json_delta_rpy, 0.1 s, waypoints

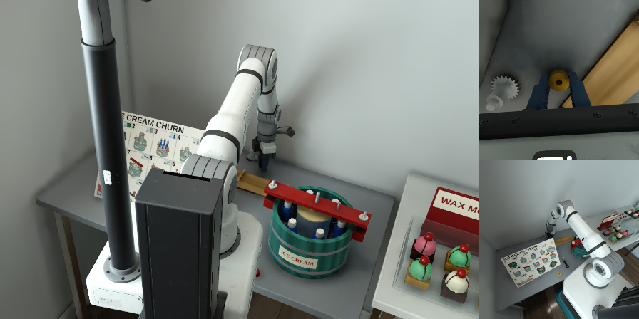R 683 -66 772, 0 0 -100, -91 -40 0, 27. Base. Camera -750 -182 1852, 80 11 -59, 18 -98 6

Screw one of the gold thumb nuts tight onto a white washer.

{"arm": {"position": {"x": -7.3, "y": -11.5, "z": 45.1}, "rotation": {"roll": 0.0, "pitch": 0.1, "yaw": 0.0}, "grip": 0.21}, "base": {"forward": -0.2, "left": 0.0, "turn_left": 0.0}}
